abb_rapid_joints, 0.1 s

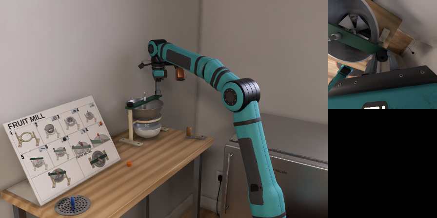R joints 44 17 66 0 97 121, 604 -527 202, 0 0 -100, 26 -96 0, 29. Camera 319 1207 689, 14 -94 -31, -99 -15 1
MoveAbsJ [44.2,16.7,66.0,0.2,97.0,120.6], vmax, fine, tool0;
g_MoveTo 28.7;

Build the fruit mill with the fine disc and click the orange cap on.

MoveAbsJ [44.2,16.8,65.9,0.1,97.1,138.4], vmax, fine, tool0;
g_MoveTo 18.8;
